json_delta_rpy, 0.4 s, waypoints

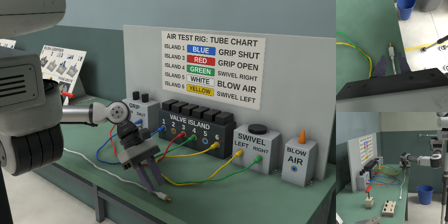R 561 -5 36, 5 -59 -80, -100 -7 -1, 32. Base. Camera 16 -583 521, 68 66 -33, 69 -72 -1

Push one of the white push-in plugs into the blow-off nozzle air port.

{"arm": {"position": {"x": 0.3, "y": -3.9, "z": -2.0}, "rotation": {"roll": 0.1, "pitch": 0.0, "yaw": 0.1}}}
